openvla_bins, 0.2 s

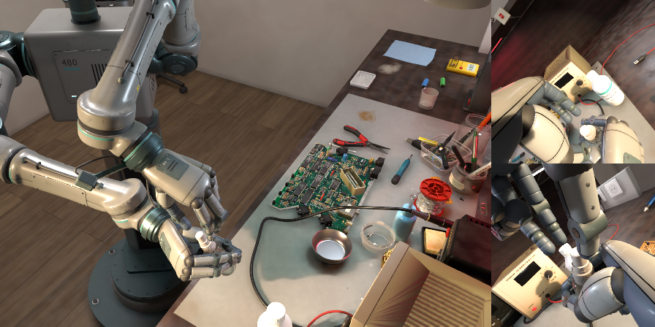R -20 158 713, 97 14 17, 4 65 -76, 0, tips 16 42 121, 23 52 120, 7 49 122, -8 29 63, -17 31 56. L -75 102 671, 21 74 64, -88 -14 46, 36, tips 16 -22 122, 24 -73 123, 6 -72 123, -8 -31 78, -18 -33 70. Camera 694, 0 -76 -65

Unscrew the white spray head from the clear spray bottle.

128 128 128 128 128 128 0 128 128 128 128 128 128 128 128 128 128 128 128 128 128 128 123 129 129 130 146 133 96 127 127 128 128 128 128 128 128 128 128 128 128 128 128 128
